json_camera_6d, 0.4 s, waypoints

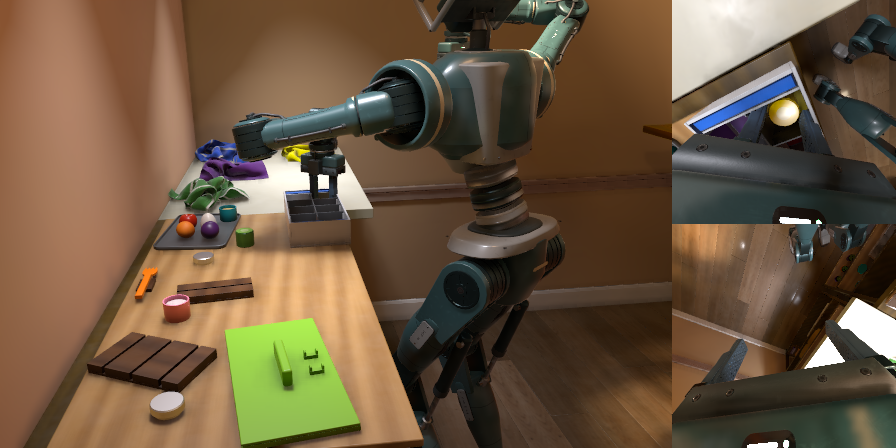R 340 -396 1686, 2 95 32, -72 24 -65, 110. L -32 -65 1559, 3 95 32, 85 15 -51, 45. Base. Camera 1332, -2 -95 -32
{"right": {"position": [0.340, -0.396, 1.686], "rotation": [0.688, 0.217, -0.692, -0.725, 0.236, -0.647], "gripper": 0.110}, "left": {"position": [-0.032, -0.065, 1.559], "rotation": [0.528, -0.285, 0.800, 0.849, 0.148, -0.507], "gripper": 0.045}, "base": [0.000, 0.000, 0.000]}

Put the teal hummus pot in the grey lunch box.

{"right": {"position": [0.340, -0.396, 1.686], "rotation": [0.688, 0.217, -0.692, -0.725, 0.236, -0.647], "gripper": 0.110}, "left": {"position": [-0.038, -0.108, 1.543], "rotation": [0.530, -0.283, 0.799, 0.848, 0.152, -0.508], "gripper": 0.045}, "base": [0.000, 0.000, 0.000]}
